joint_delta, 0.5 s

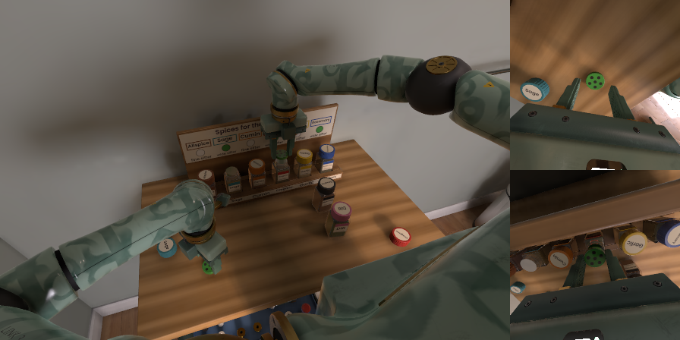R joints 98 -5 -115 43 -95 89 -162, 584 -14 134, 0 0 -100, 0 -100 0, 36. L joints 62 56 -81 118 94 -99 34, 377 244 39, 1 1 -100, -87 -50 -1, 53. Torso joints 375. Base. Camera 60 209 609, 70 -19 -69, -28 -96 -2

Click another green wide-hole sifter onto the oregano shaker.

R487495498487497492498489 L500500500500500500500500 B500500500
